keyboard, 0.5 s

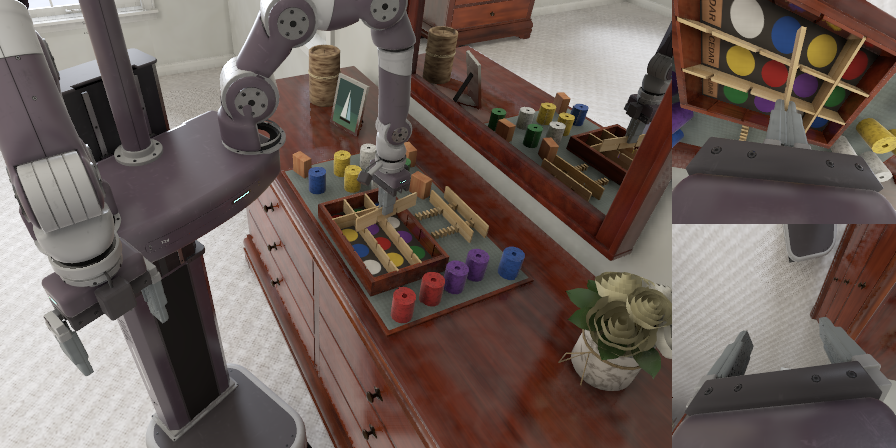R -257 516 380, 0 100 0, 65 0 76, 94. L 137 770 953, 1 100 -1, -56 1 83, 3. Base. Camera 877, 1 65 76, 100 -2 0

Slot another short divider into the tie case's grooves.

L> a17 f13 s6 e7 x3
